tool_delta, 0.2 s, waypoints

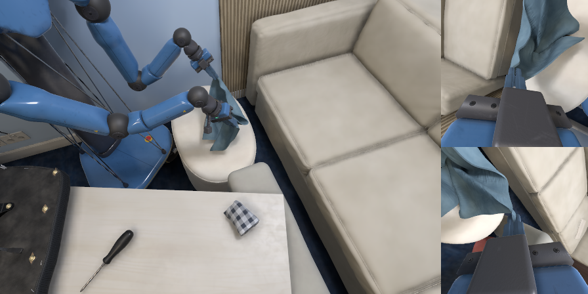R 23 815 587, 56 83 7, 82 -54 -19, 3. L -56 795 847, 56 82 -14, -80 48 -35, 3. Camera 1497, -3 86 50, 100 4 0

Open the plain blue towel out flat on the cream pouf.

R508528498491502493497 L474458499506495516498
